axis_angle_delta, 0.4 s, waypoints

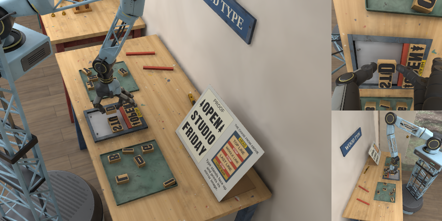R 355 -230 934, 3 -2 -100, 80 -60 4, 48, tips 0 -37 176, 30 120 161, 0 34 178, -30 116 165. Base. Camera -603 -1003 2139, 64 31 -71, 49 -87 5

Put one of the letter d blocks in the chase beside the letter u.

position: 0.0 0.0 -0.6; rotation: 0.15 -0.99 0.00 0.2; gripper: 3.3; thumb: 0.0 0.3 0.0; index: 0.0 0.0 0.0; middle: 0.0 -0.3 0.0; ring: 0.0 0.0 -0.1
base: 0.0 0.0 0.0
